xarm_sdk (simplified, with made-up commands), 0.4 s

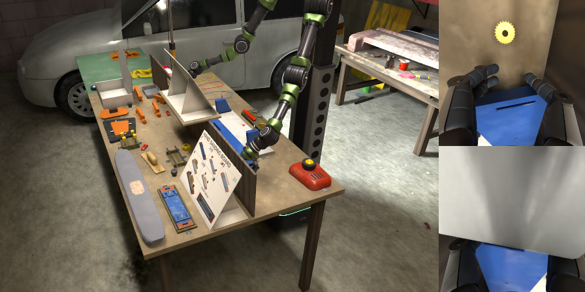R 598 -411 22, 14 12 -98, -97 -18 -16, 44, tips 0 -31 145, 12 30 147, -12 30 146. L 597 469 22, 14 -12 -98, 97 -17 16, 43, tips 0 31 146, 12 -30 146, -12 -30 147. Base. Camera 1306 1803 1154, -33 -77 -54, -92 40 -1
right.set_servo_cartesian([598.5, -411.3, 21.9, -170.5, 5.2, -78.7])
right.set_gripper_position(299)
right.move_thumb(0.0, -31.2, 145.4)
right.move_index(11.5, 30.3, 146.7)
right.move_middle(-11.5, 30.2, 146.4)
left.set_servo_cartesian([596.8, 469.5, 21.7, 170.5, 5.3, 79.0])
left.set_gripper_position(292)
left.move_thumb(0.0, 30.6, 145.6)
left.move_index(11.5, -29.6, 146.3)
left.move_middle(-11.5, -30.1, 146.5)
base.move(0.0, 0.0, 0.0)

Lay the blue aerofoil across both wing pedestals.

right.set_servo_cartesian([603.0, -402.8, 21.7, -170.6, 5.3, -78.2])
right.move_thumb(0.0, -31.0, 145.4)
right.move_index(11.5, 29.6, 146.9)
right.move_middle(-11.5, 29.5, 146.9)
left.set_servo_cartesian([593.3, 452.0, 22.3, 170.5, 5.3, 79.5])
left.set_gripper_position(296)
left.move_thumb(0.0, 30.8, 145.7)
left.move_index(11.5, -29.9, 146.3)
left.move_middle(-11.5, -30.5, 146.6)
